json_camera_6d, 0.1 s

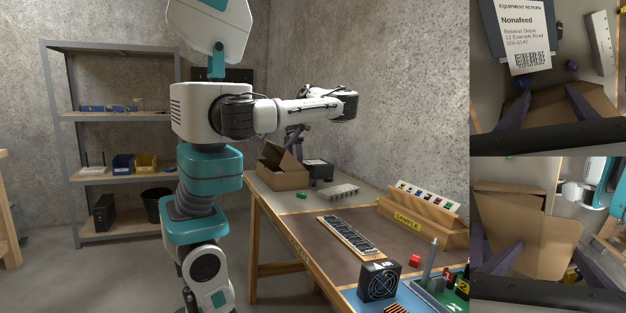R 182 -65 1088, -48 74 48, -87 -35 -33, 115. L 310 51 1204, 8 99 -11, 22 -12 -97, 78. Base. Camera 422, 2 -97 -26
{"right": {"position": [0.182, -0.065, 1.088], "rotation": [0.078, 0.579, -0.812, -0.875, -0.351, -0.334], "gripper": 0.115}, "left": {"position": [0.310, 0.051, 1.204], "rotation": [0.971, -0.052, 0.232, 0.224, -0.122, -0.967], "gripper": 0.078}, "base": [0.000, 0.000, 0.000]}

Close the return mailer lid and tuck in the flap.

{"right": {"position": [0.191, -0.056, 1.093], "rotation": [0.103, 0.588, -0.802, -0.913, -0.264, -0.310], "gripper": 0.114}, "left": {"position": [0.309, 0.053, 1.203], "rotation": [0.971, -0.045, 0.233, 0.226, -0.122, -0.966], "gripper": 0.078}, "base": [0.000, 0.000, 0.000]}
